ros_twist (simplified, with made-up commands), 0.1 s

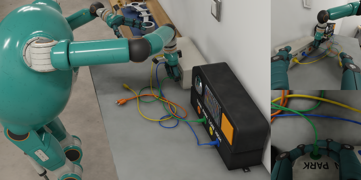R 567 -6 33, 13 2 -99, -16 99 0, 5, tips 0 -12 129, 12 9 130, -12 11 131. L 410 195 177, 64 -74 -22, -76 -65 -2, 126, tips 0 75 145, 12 -74 147, -12 -74 147. Base. Camera 249 -1658 1097, 7 83 -55, 99 -11 -4

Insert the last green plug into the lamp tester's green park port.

right_twist: {linear: {x: 0.034, y: 0.005, z: 0.001}, angular: {x: 0.00, y: 0.00, z: 0.00}}
right_gripper: {position: 0.000}
right_thumb: {thumb_x: 0.000, thumb_y: 0.000, thumb_z: 0.000}
right_index: {index_x: 0.000, index_y: 0.000, index_z: 0.000}
right_middle: {middle_x: 0.000, middle_y: 0.000, middle_z: 0.000}
left_twist: {linear: {x: 0.000, y: 0.000, z: 0.000}, angular: {x: 0.00, y: 0.00, z: 0.00}}
left_gripper: {position: 0.126}
left_thumb: {thumb_x: 0.000, thumb_y: 0.000, thumb_z: 0.000}
left_index: {index_x: 0.000, index_y: 0.000, index_z: 0.000}
left_middle: {middle_x: 0.000, middle_y: 0.000, middle_z: 0.000}
cmd_vel: {linear: {x: 0.000, y: 0.000}, angular: {z: 0.00}}
